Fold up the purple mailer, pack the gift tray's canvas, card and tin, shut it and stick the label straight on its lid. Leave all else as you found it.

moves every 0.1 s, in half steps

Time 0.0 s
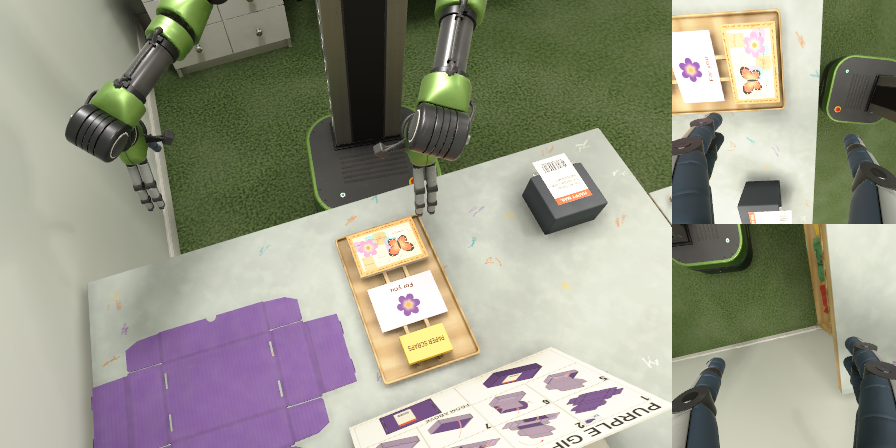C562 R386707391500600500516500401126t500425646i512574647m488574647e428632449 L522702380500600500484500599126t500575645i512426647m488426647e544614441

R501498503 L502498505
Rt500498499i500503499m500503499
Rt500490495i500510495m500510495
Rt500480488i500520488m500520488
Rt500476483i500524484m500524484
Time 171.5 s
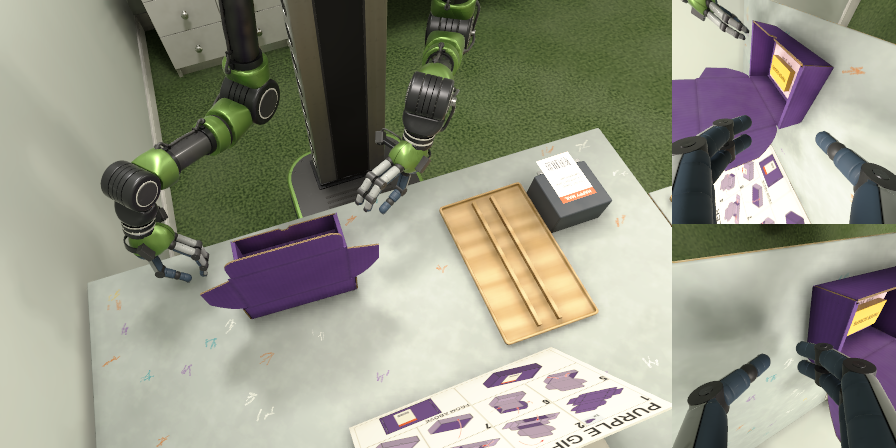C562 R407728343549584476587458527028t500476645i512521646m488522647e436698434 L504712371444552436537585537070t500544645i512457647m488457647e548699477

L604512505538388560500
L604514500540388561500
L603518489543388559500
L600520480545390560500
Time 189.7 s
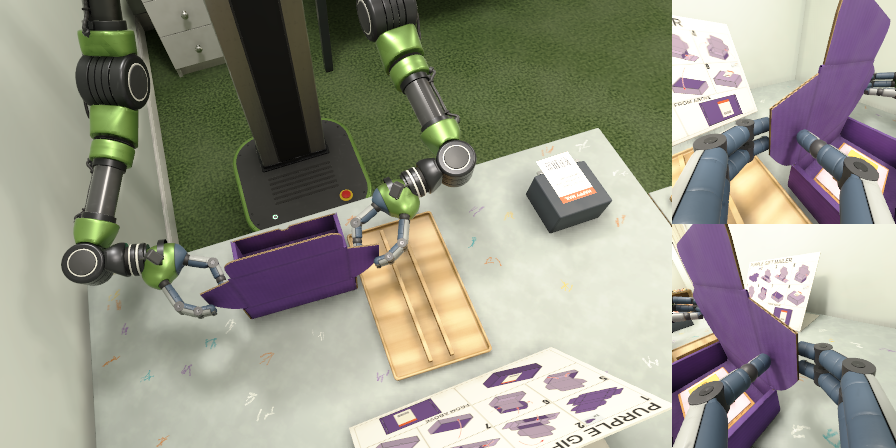C562 R427708321584524451449500414025t500478645i512520646m488520647e381661414 L498708341454524415412500548024t500521645i512480647m488480647e510666457

Rt500504500m500495500 L499498502i500505500m500505500
Rt500504500i500496500m500495500 Lt500495500i500505500m500505500
Rt500504500i500496500m500495500 Lt500495500i500505500m500505500
Rt500504500i500496500m500495500 Li500505500m500505500
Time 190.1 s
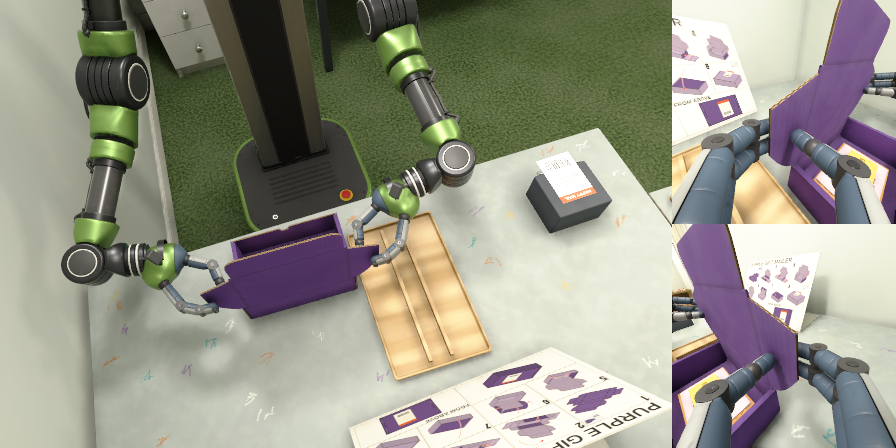C562 R427708321583524451449500414015t500483645i512516646m488514647e381661414 L498708341454524415412500548013t500516645i512486647m488486647e510666457

Rt500504500i500496500m500495500 Lt500495500i500505500m500505500
Rt500504500i500496500m500495500 Lt500500501i500505500m500505500
Rt500499500i500496500m500494500 Lt500501500i500505500m500500499
Rt500499500i500496500m500499499 Li500506500
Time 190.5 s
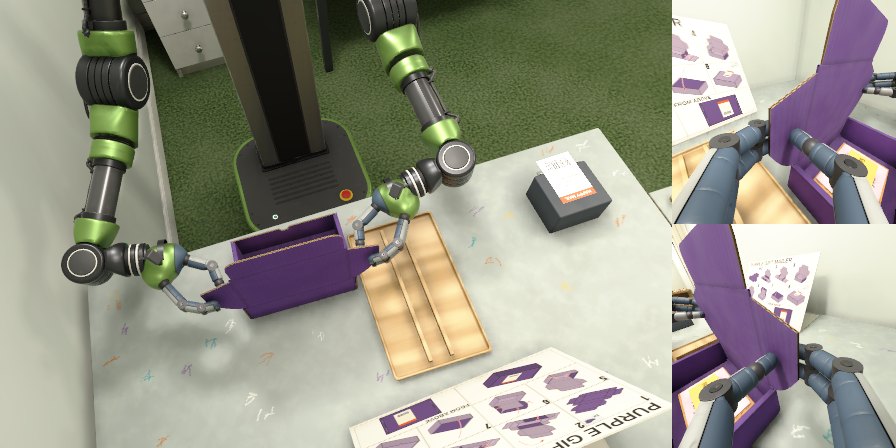C562 R427708321584524451449500414009t500484646i512511646m488510648e381661414 L498708341454524415412500548009t500515646i512491647m488488647e510666457

Ri500496500m500500499 Li500506499m500499499
Ri500496500 Lt500494498i500503498m500505499
Ri500496500 Lt500489496i500504497m500509498
Ri500496500 Lt500486494i500506496m500511496
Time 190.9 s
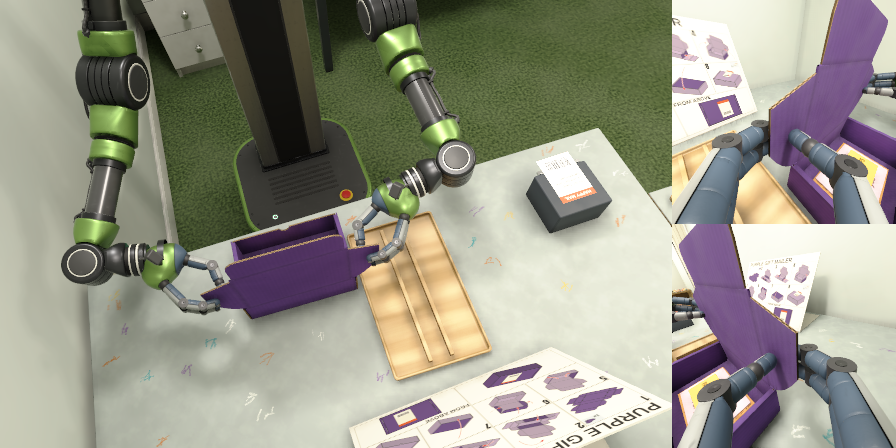C562 R427708321584524451449500414008t500484646i512507646m488511647e381661414 L498708341454524415412500548004t500513645i512493646m488489646e510666457

Rt500504499i500499499m500497499 Lt500488495i500507496
Rt500508497i500496498m500493498 Lm500509497
Rt500512495i500493496m500490496
Li500507497
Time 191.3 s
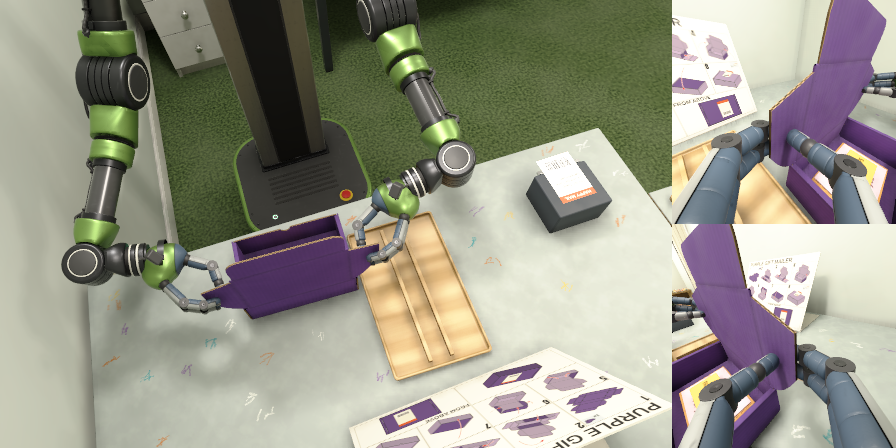C562 R427708321584524451449500414003t500487644i512505645m488509646e381661414 L498708341454524415412500548002t500512644i512494645m488491646e510666457

R500498506500504500500i500493497 L501498504500496500500t500491497
R499498510500508500500 L497498509500492500500
R500498519500518500500 L492498518500482500500
R500500530500528500500 L484498526500470500500
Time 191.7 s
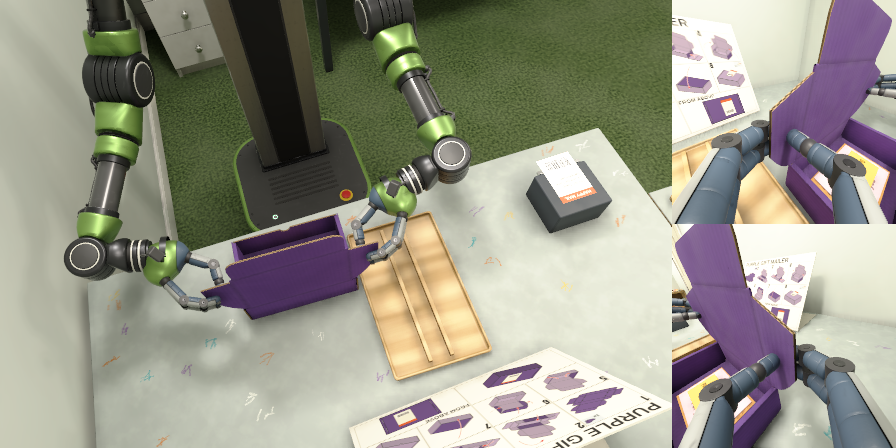C562 R427708322581525446444500417002t500487644i512505645m488509646e382664418 L498708342459525412410500543002t500511644i512494645m488490646e509668460

R505500542500540500500 L476500532500460500500
R510500550500548500500 L468500538499452502500m500509495
R520500553501552498500 L458500536497448501500
R526502553499554497500t500506498m500490496 L453502532497446501500t500493497m500511495
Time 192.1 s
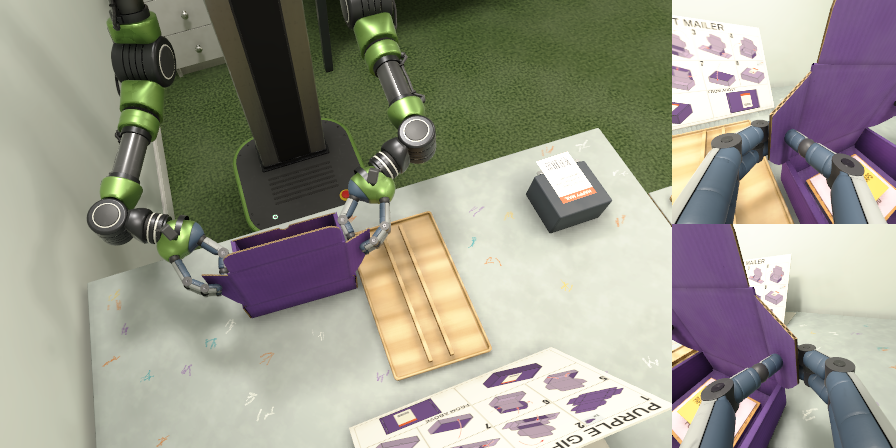C562 R428708329564525427425500434000t500491642i512505646m488510646e385674439 L494708347483525405402500518000t500509644i512494645m488490646e500676477

R533504552499554497500 L448504527498446499500
R538506549498554499500t500503499i500492496m500490496 L446506521500446500500
R539506541500550500500m500492497 L448508516500450500500m500508497
R537508534500546500500t500504499 L454508510499454502500
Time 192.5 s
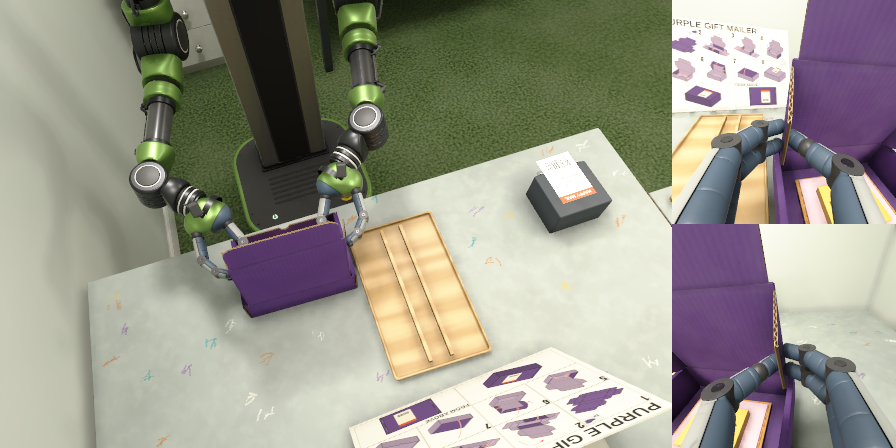C562 R433709336539525411409500459000t500490643i512505645m488506645e388678461 L486709350512524404401500488000t500509644i512494645m488493645e494678490

R530506523500536500500m500495498 L464506506497464501500i500508497
R523506519498526499500t500506498 L473506503500476500500m500506498
R513510517496512499500m500497499 L478510507496488499500m500505498
R505518521492502497500 L484516516492498497500
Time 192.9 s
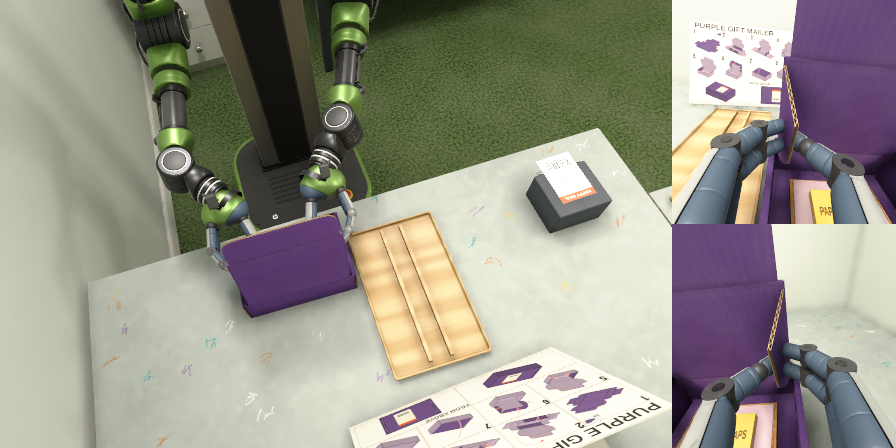C562 R436710338527523406404500473000t500489644i512506645m488505645e388679468 L483710351526523406404500474000t500510644i512493645m488494645e493678492

R499524527487496495500i500490496 L488526523487504495500
R495530528483492494500m500496498 L491532526483510494500
R493536527481488493500 L493536527480514495500
R491538525479484495500 L495538526479516495500
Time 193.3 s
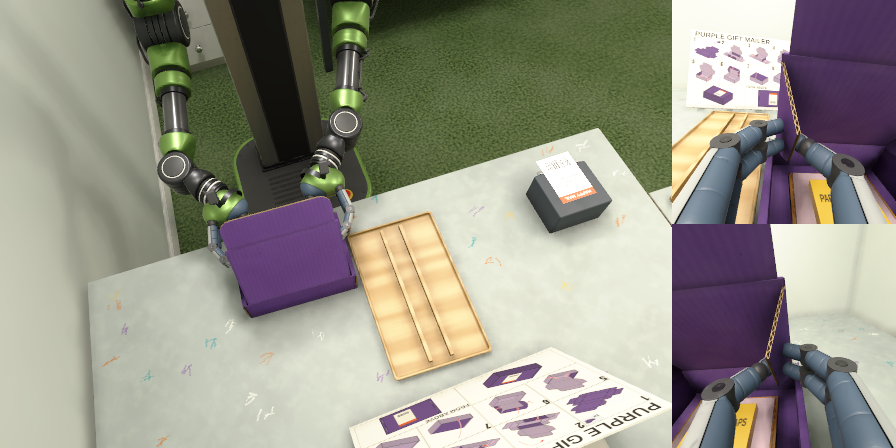C562 R434714342531513406405501469000t500489644i512506645m488505645e388679470 L482714355521513403402500478000t500510644i512493645m488494645e493678494

R491540520479480493500 L498540523478520497500i500508497
R490540516479476493500i500491497m500498499 L502540518480522497500
R490536511485476495500 L505536515484522497500
R490530509491478497500 L506530513488522498500i500510497
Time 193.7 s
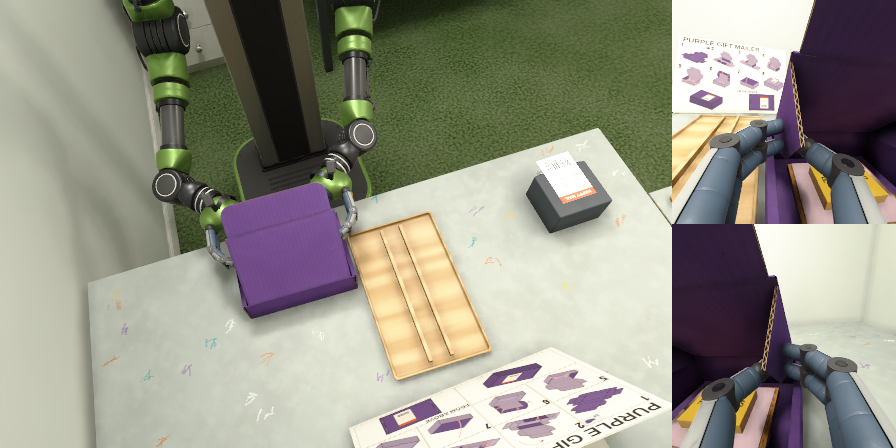C562 R433719345542501409409500458000t500489644i512506645m488505645e388679465 L482719359511502401401500489000t500510644i512493645m488494645e493678493

R492524506494482498500 L505524510494518498500
R494518506498486499500 L506518508498514499500
R495514502 L502514505i500508497
R499508504
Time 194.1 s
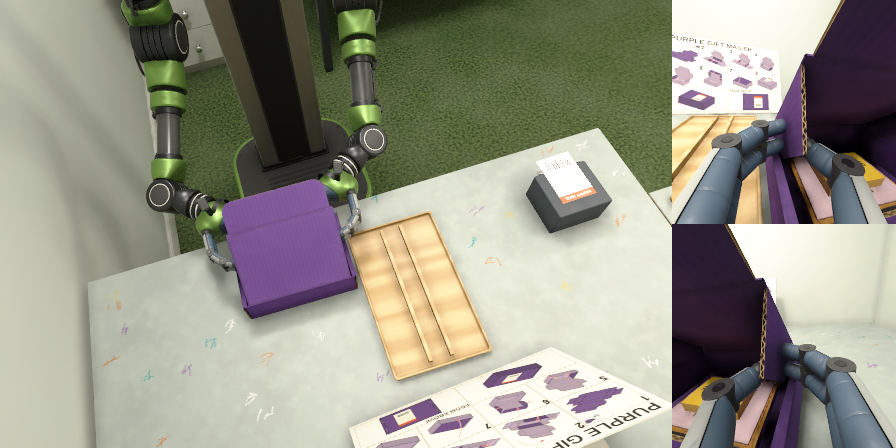C562 R431722345548499412412500452000t500489644i512505645m488506645e388678460 L483722360504500400400500496000t500510644i512494645m488494645e494678490

hold
L498502499500502500500
Li500506498
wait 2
Rt500510495i500491496m500494497 L497500501t500495498i500504499m500504498
Rt500518490i500485493m500488494 Lt500498500i500501500m500501500
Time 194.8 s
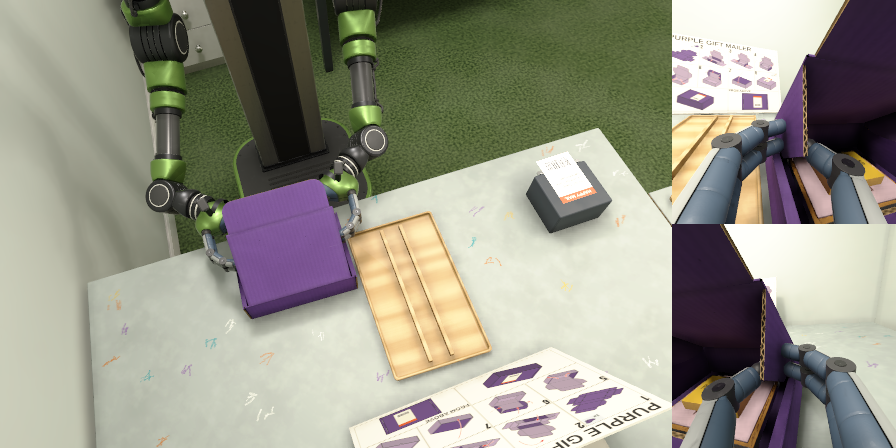C562 R431722345549500413413500451000t500489644i512505645m488506645e388678460 L483722360503499400400500497000t500510644i512494645m488494645e494678490

Rt500521488i500482491m500485492 L497498501t500501500i500499500m500499500
Rt500521488i500481491m500485492 L497496509503502499500t500502500i500498500m500498500
L491494539511506500500t500504500i500497500m500497500
Rm500485493 L485492573522510499500t500505500i500495500m500495500
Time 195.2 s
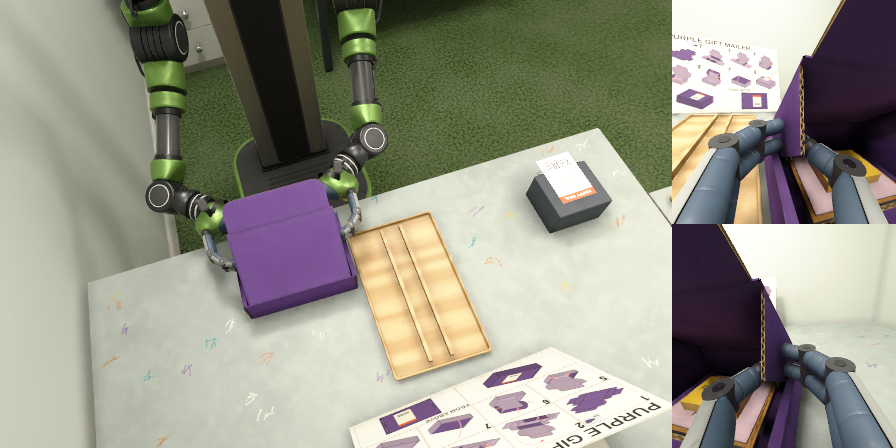C562 R431722345548500413413500452000t500490643i512504644m488505644e388678460 L482722361502501400400500498005t500512645i512491646m488491646e494678492

L493488599534514499500t500513500i500484500m500484500
L513482604543518498500t500518501i500475500m500476500
L556476581554522496500i500481501m500482501
L590472552562524492500i500490500
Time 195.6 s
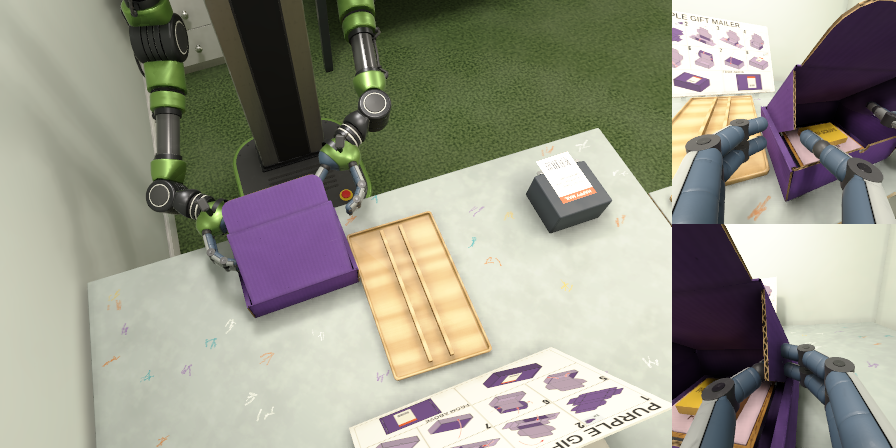C562 R431722346549500413413500451000t500490643i512504644m488505645e388678460 L483720377492523403400501508041t500529646i512471646m488471646e492678510

L596448521557524477500
L578418502545524463500
L544388490527522448500
L515372480513522443500i500500501
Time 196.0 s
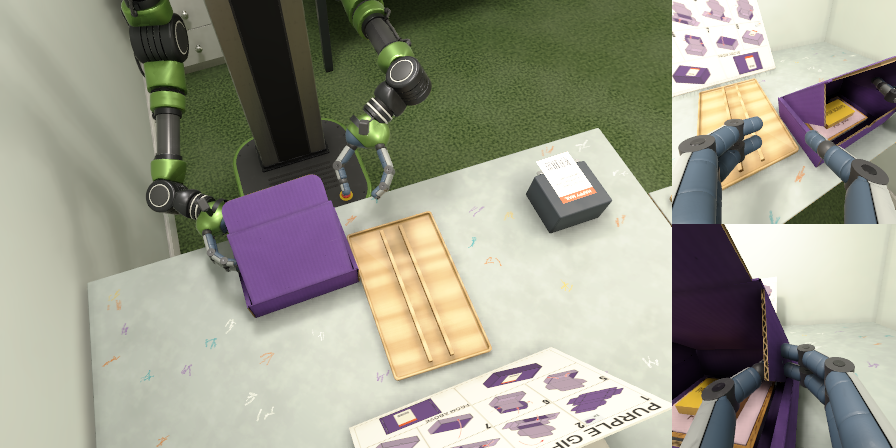C562 R431722345549500413413500451000t500490643i512504644m488505645e388678460 L496709379486549414404513523046t500532646i512469646m488469647e492679504

L498364476504522440500
L486364472500522441500
L469374466500522441500
L447394458501522441500
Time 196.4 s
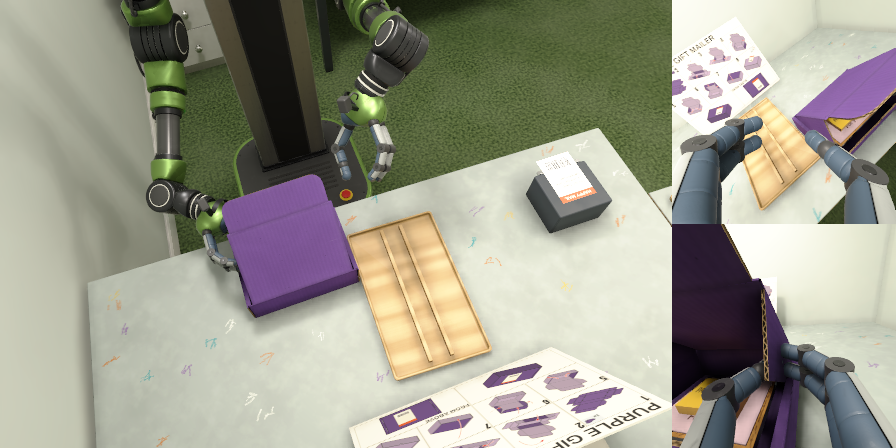C562 R431722345549500413413500451000t500490643i512504644m488505645e388678460 L495688375493554416417544535046t500532646i512469647m488469647e495679495

L418430450505518444500
L394464444507516449500
L381490441508514454500
L374500441508514458500
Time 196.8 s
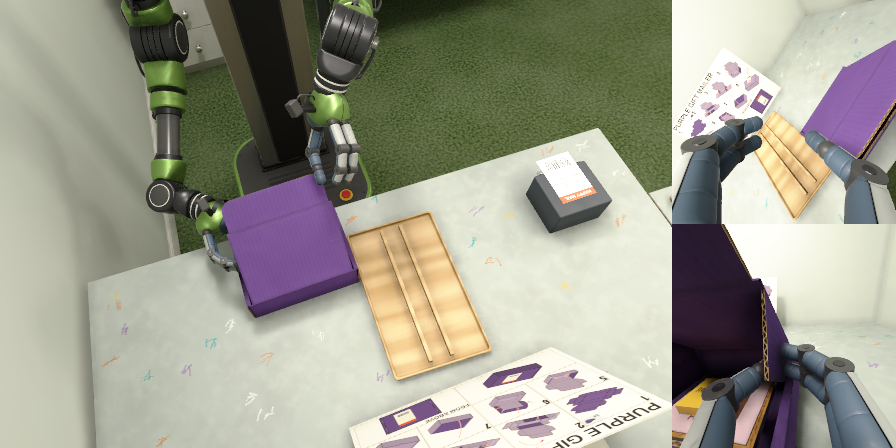C562 R431722345549500413413500451000t500490643i512504644m488505645e388678460 L480679366502558418438565544046t500532646i512469647m488469647e493676480

L375504446507514460500
L382510457509512463500
L409526487509510474500
L440538519512506485500
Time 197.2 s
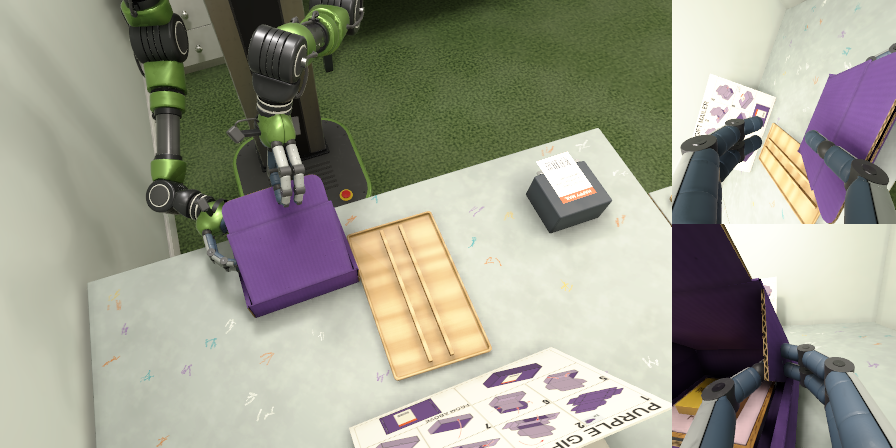C562 R431722345549500413413500451000t500490643i512504644m488505645e388678460 L460681358509560421456574551046t500532646i512469647m488469647e484672468

L470544536510502495500
L485540537509500499500
L491538531
L493536525506500502500
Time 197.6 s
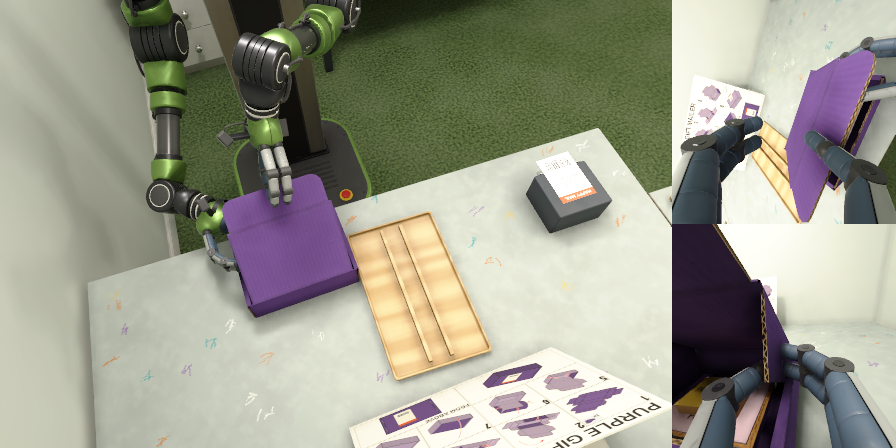C562 R431723346549500413413500451000t500490643i512504644m488505645e388678460 L456688363510564424458572555045t500531646i512469647m488469647e483673471

L497538520506500502500
L499542516506500502500t500502500
Ri500484492 L500546511506500500500t500503500
L502546505506500500500
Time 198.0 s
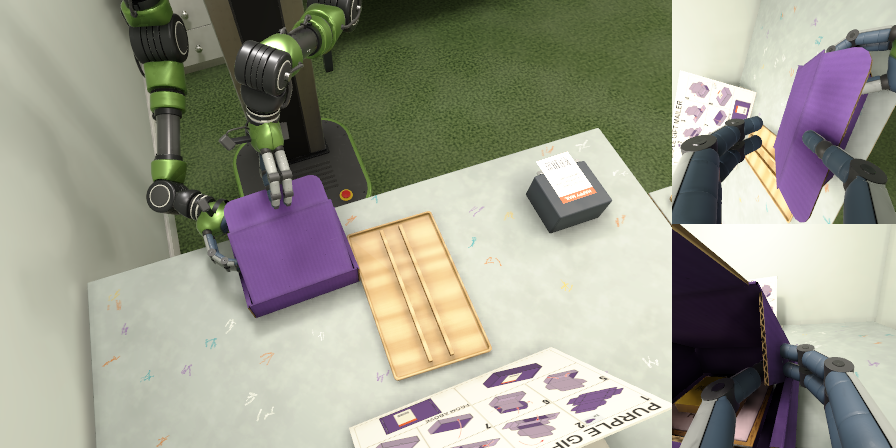C562 R431723346549500413413500451000t500490644i512503644m488505645e388678460 L455694366510567426457570557042t500528645i512469647m488469647e484674474

L503546497513502500500t500506501
L506548489516500501500t500508501
L509546480520500503500t500510502
L510542476520500503500t500511502
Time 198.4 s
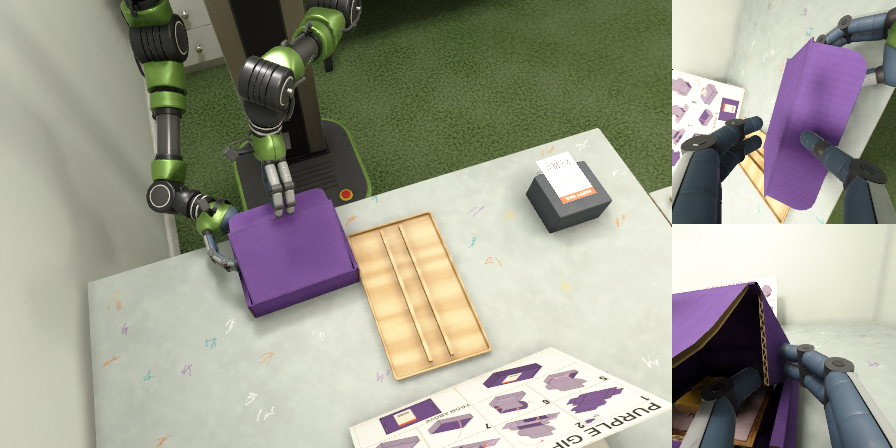C562 R431723346549500413413500451000t500490644i512503644m488505645e388678460 L456701365509573432457565563041t500527644i512469647m488469647e484673471

L509536474516500501500t500511502
L509528474513500500500t500509501
L507518481508500501500
Lt500502501
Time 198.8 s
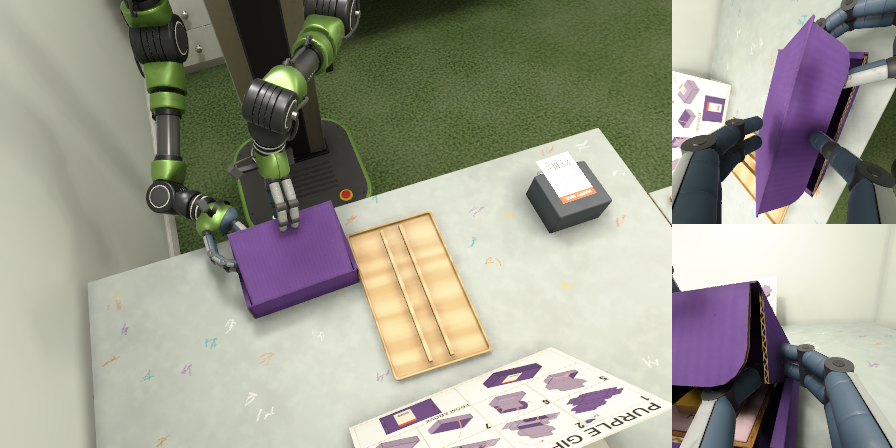C562 R431722345549500413413500451000t500490644i512503644m488505645e388678460 L457706361508578439457558569052t500538646i512469647m488469647e483671464

L503504497t500500501
Lt500498501
Lt500498500
Lt500497500
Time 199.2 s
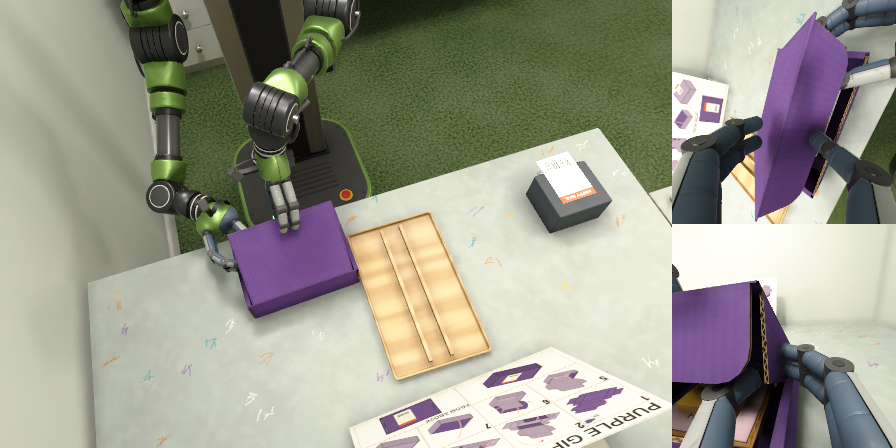C562 R431722345549500413413500451000t500490644i512503644m488505645e388678460 L457707361508579439457557569050t500536646i512469647m488469647e483670464

Lt500497500
Lt500497500
Rt500511494i500492496m500492496 L502498507496496501500
Rt500501500i500499500m500499500 L496492518492492499500t500498500
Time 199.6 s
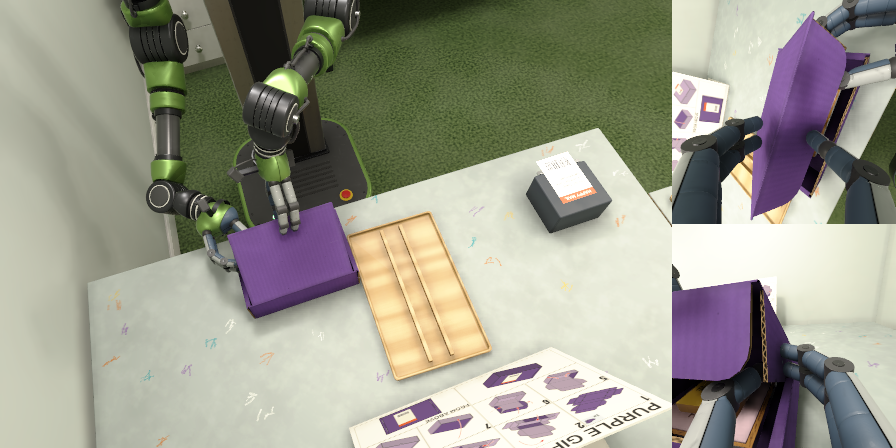C562 R431722345549500413413500451000t500489644i512504644m488505645e388678460 L457707361508579439456558569047t500533646i512469647m488469647e483671464

R501496504t500499500i500501500m500502500 L493486525490490499500
R500494506t500498500i500503500m500503500 L493484525490492499500
R491492525505496504500t500497500i500504500m500504500 L496486518
R481492555514488509500t500491500i500512500m500511500
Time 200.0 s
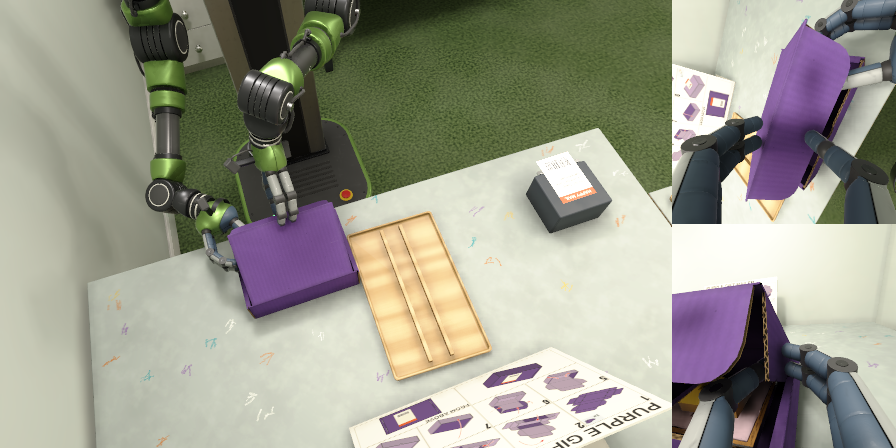C562 R431722346549500413413500451003t500487644i512507645m488508645e388679461 L456704364511576436454561564046t500532646i512469647m488469647e483672469

R462490578524480515500t500490501i500512501m500511501
R441488583533476522500t500494501m500509501
R421484555540474531500t500499501i500506501m500505501 Lt500500499
R401480510548472538500i500503501m500503501 L502500501
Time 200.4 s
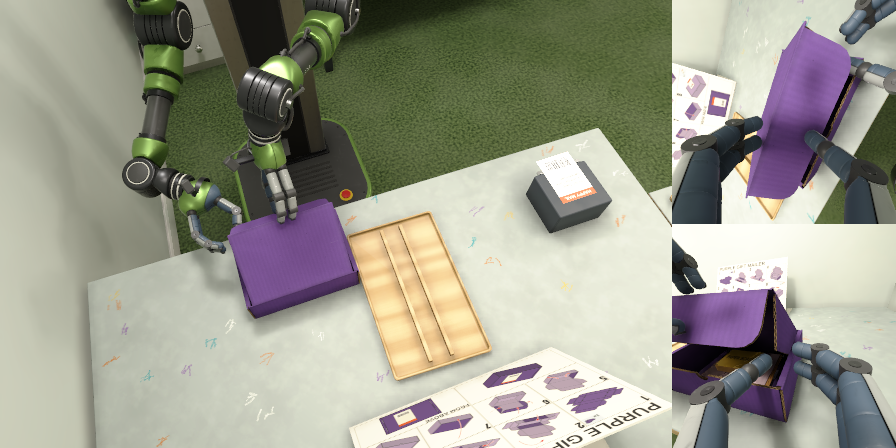C562 R423720358558520421420500441022t500478645i512518646m488518646e389679472 L455704365511576436454561564046t500532646i512469647m488469647e483673469

R406476459562478536500t500501500
R432474415577492527500
R474474387590510516500
R512472373594524505500 Lt500501501
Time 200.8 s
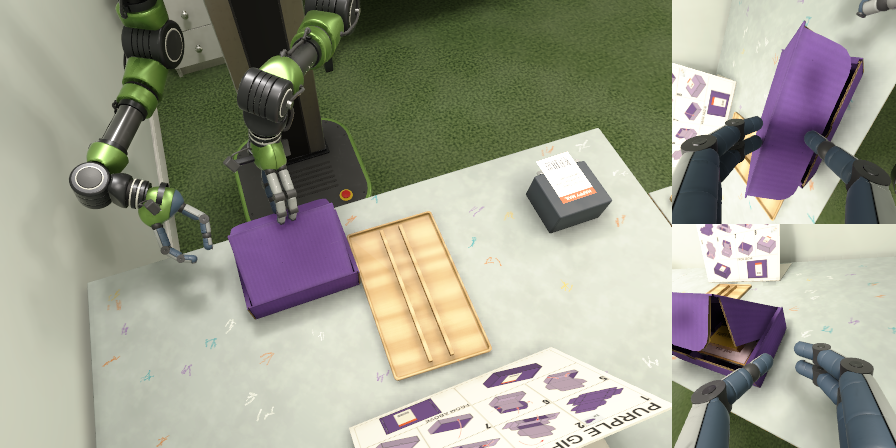C562 R411718349558556441424512437023t500480645i512520646m488519647e385678454 L456704365512576436454561564045t500531645i512469647m488469647e483673469

R542472373593532501500t500499500
R561474379588534497500
R582478399573528498500 Lt500502501
R605486429550518503500
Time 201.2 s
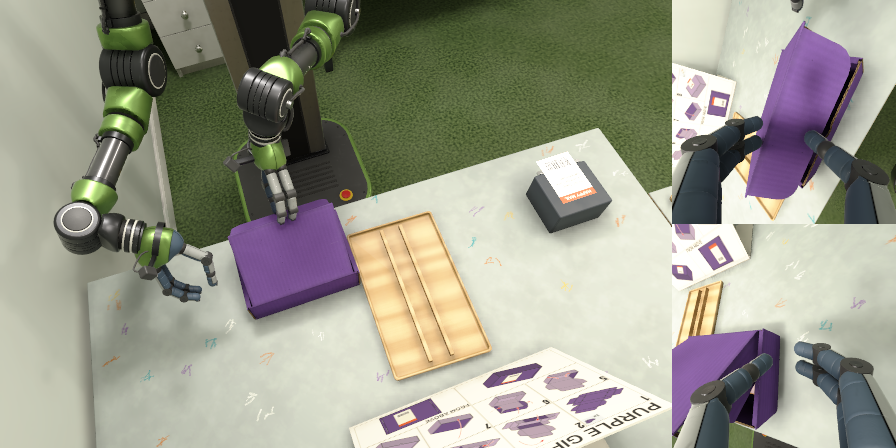C562 R419715328550580467415538464024t500479645i512520646m488520647e384669427 L456704365512576436454561564045t500531645i512469647m488469647e483673469

R623494456528506505500
R634498475514500507500
R637500482508498507500
R639500483508496507500
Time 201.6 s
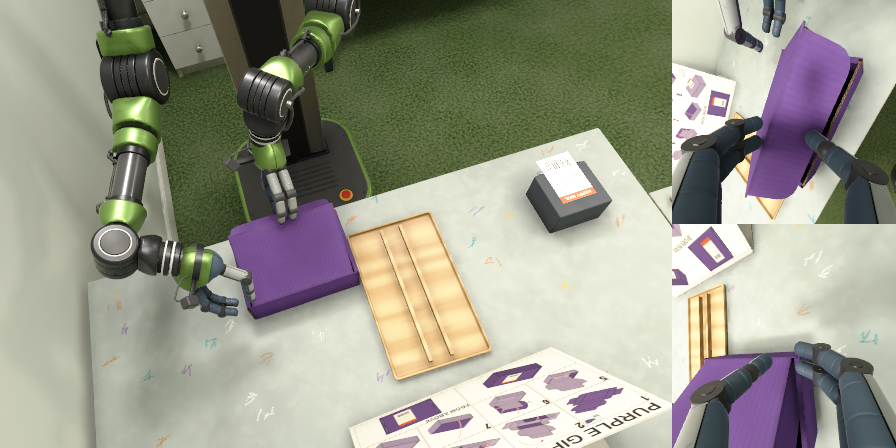C562 R440715322547585477413540471024t500479645i512520646m488520647e392663416 L455704365512576436454561564046t500532646i512469647m488469647e483673469

R634506487506496506500 Lt500501500
R622512496506496506500
R602524510
R579534523
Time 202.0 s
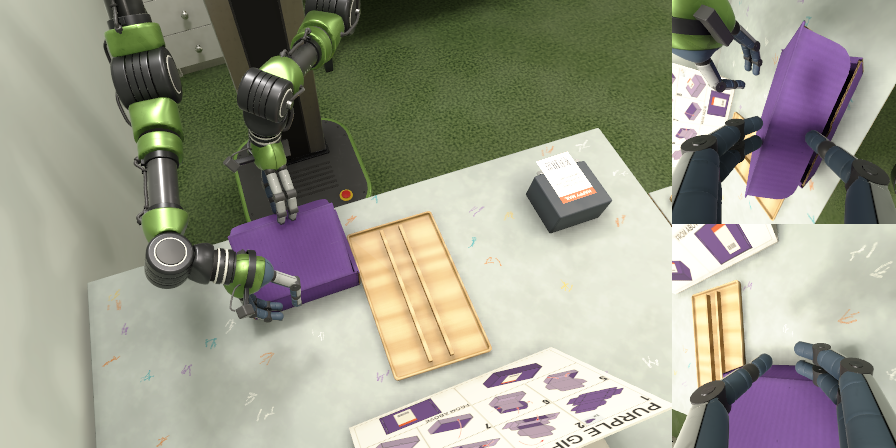C562 R460717320544588482412538471024t500479645i512520646m488520647e401657409 L456704365512576436454561564047t500532646i512469647m488469647e483673469

R558540533
R544544537
R531536532
R520524522
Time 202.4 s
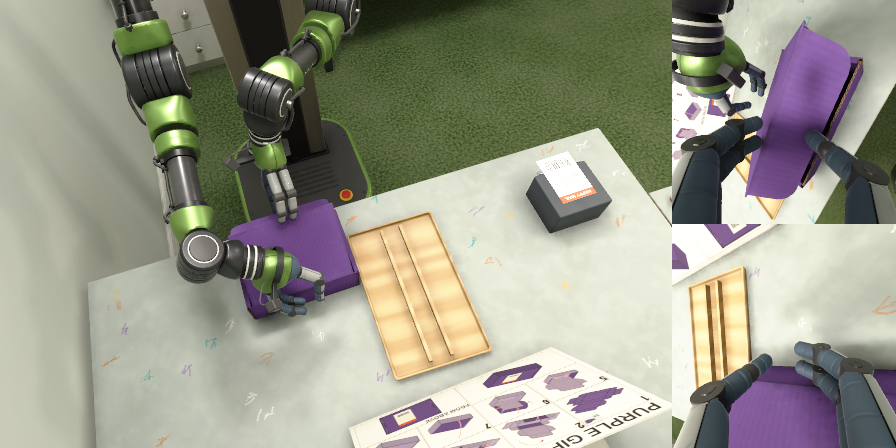C562 R469724326544588482412538471024t500479645i512520646m488520647e405657411 L456704365512576436454561564047t500532646i512469647m488469647e483673469

hold
hold
hold
hold
L503506491
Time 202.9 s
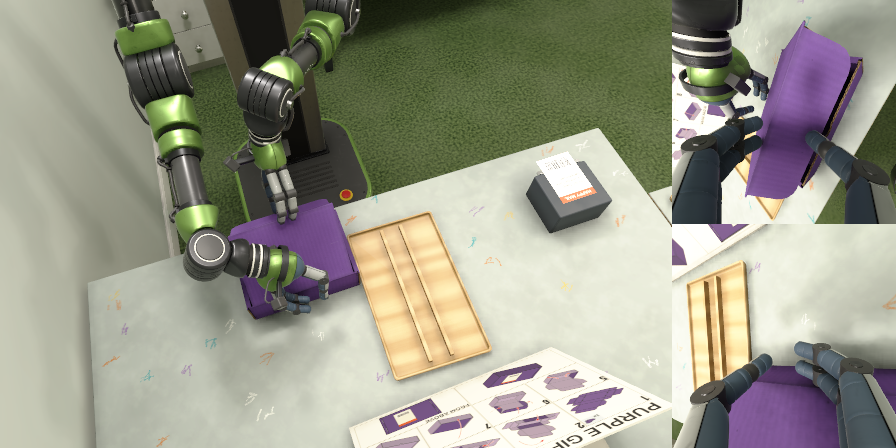C562 R470725326544588482412538471024t500479645i512520646m488520647e406658411 L456704365511576436453561564047t500532646i512469647m488469647e483673469

L507512481t500500499
L509520475502502501500
L508526477506502500500
L505536485508502501500m500501500
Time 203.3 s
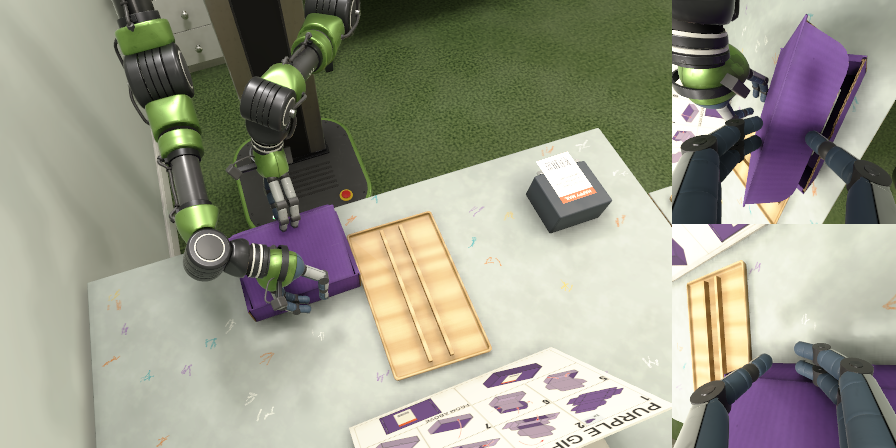C562 R470725326544588482412538471024t500479645i512520646m488520647e406658411 L456707361511577437454560565046t500532645i512469647m488468647e483672466

L505546493t500500501
Rm500501500 L502548501
L500546506498500499500t500500501
L499542508
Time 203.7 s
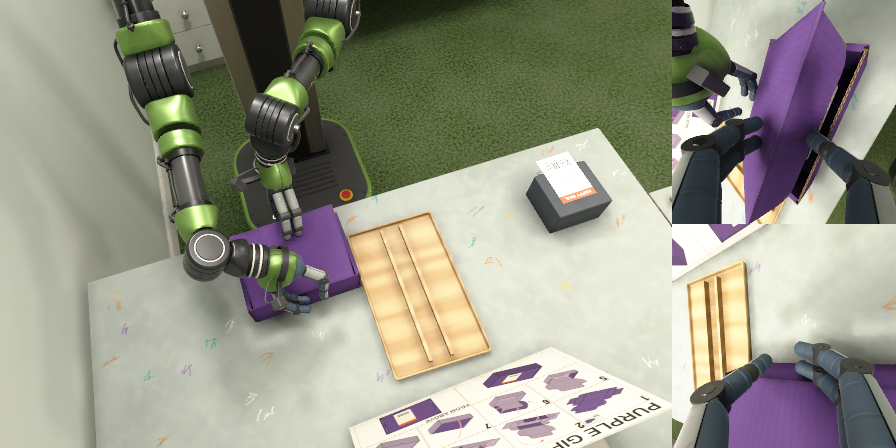C562 R470725326544588482412538471024t500479645i512520646m488520647e406658411 L457714361511578439454558567047t500533645i512469647m488469647e483671465

L499536510
L497526508
hold
Lt500498500
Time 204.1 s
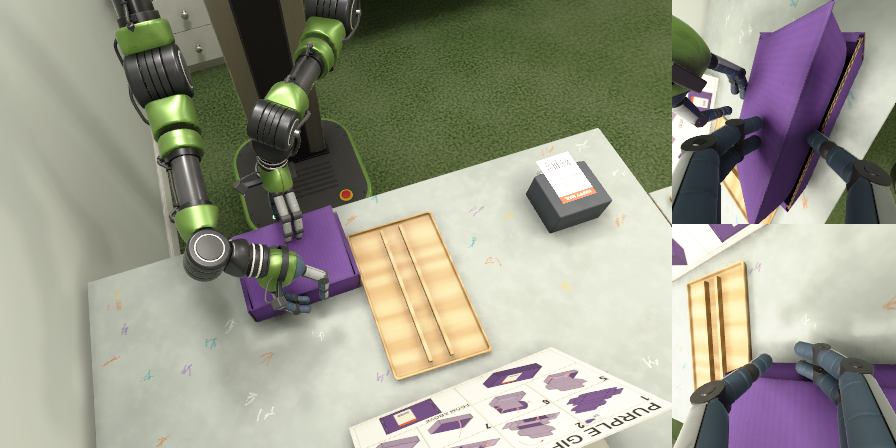C562 R470725326544588482412538471024t500479645i512520646m488520647e406658411 L456719362511578438454559566049t500534646i512469647m488468646e483672467

Li500501500
Lt500495499i500504499m500504500
Lt500493499i500505499
L500500506506500502500m500505500
L497496516520498505500t500494499m500505499
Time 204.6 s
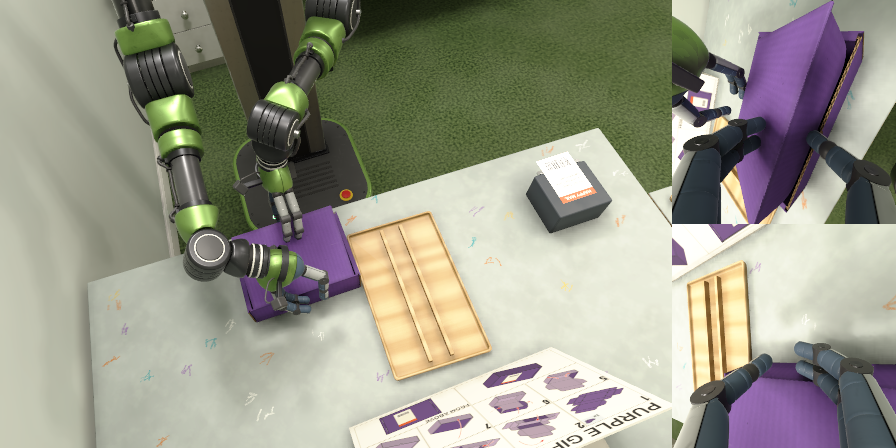C562 R470725326544588482412538471024t500479645i512520646m488520647e406658411 L456719362511578438454559567046t500533646i512472646m488467647e483672467

Rm500501499 L495498521530498506500
L494502523533500507500t500496499
L495512521530500506500t500499500i500501500m500505500
Rm500500501 L495524520520500505500t500501500i500499500m500504500
